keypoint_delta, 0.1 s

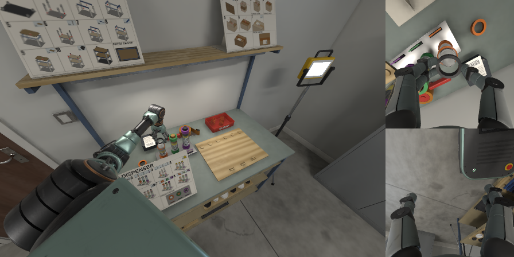R 239 1058 -225, 11 99 9, -79 4 61, 126, tips 0 -75 146, 12 74 147, -12 74 147. L -222 646 573, -11 99 1, -99 -11 12, 42, tips 0 30 145, 12 -30 147, -12 -30 146. Base. Head 35 43. Camera 1699, 0 69 73, 100 0 0

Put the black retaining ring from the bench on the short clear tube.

R499500500i500500500 L499506499514502500485499504t500487496i500512497m500512497 B500500500 E499500
